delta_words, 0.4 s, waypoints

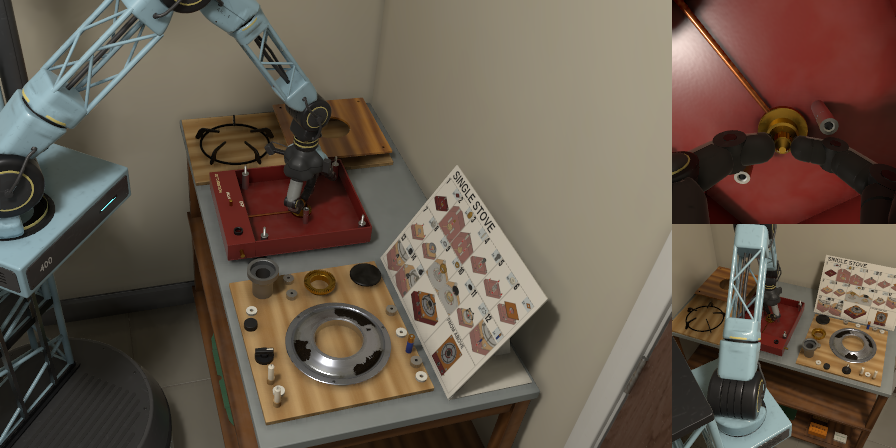R 10 1203 1461, 0 100 0, 38 0 92, 13, tips 0 -20 158, 30 122 160, 0 16 159, -30 123 159. Base. Camera 1247, 5 65 75, 100 -8 0

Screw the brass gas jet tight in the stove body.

R near 1 cw 22 close 13t500506497i500486510m500489495r500486510
